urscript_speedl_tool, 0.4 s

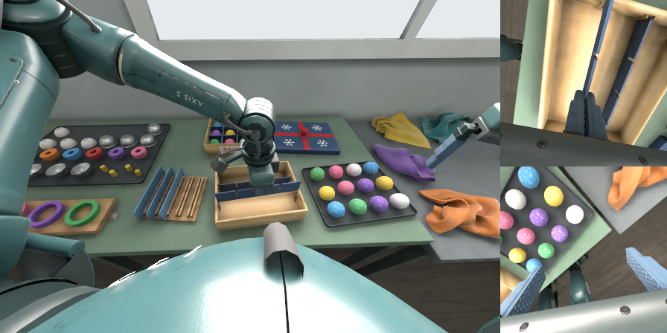R 428 247 207, 0 100 -1, 88 0 -47, 110. L 22 370 254, 4 100 1, -14 0 99, 2. Base. Head 8 48. Camera 460, 0 74 67, 100 0 0

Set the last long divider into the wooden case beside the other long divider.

speedl(in_tool([0.000, 0.000, 0.000, 0.00, 0.00, 0.00]), a=5) # right
rq_move(0) # right
speedl(in_tool([-0.002, 0.000, 0.049, 0.01, 0.09, 0.00]), a=5) # left
rq_move(255) # left
set_base([0.000, 0.000, 0.000])
set_head([0.00, 0.00])
